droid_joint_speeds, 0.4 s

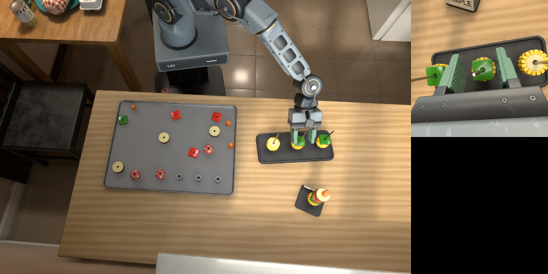R joints -45 51 76 -62 37 -84, 587 385 950, 71 -5 -71, -7 -100 -1, 47. Torso joints 522. Camera 882 50 1865, -35 1 -94, 12 99 -4

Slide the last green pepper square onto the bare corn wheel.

[0.05, -0.50, 0.21, 0.30, 0.17, -0.37, 0.50, 0.000]
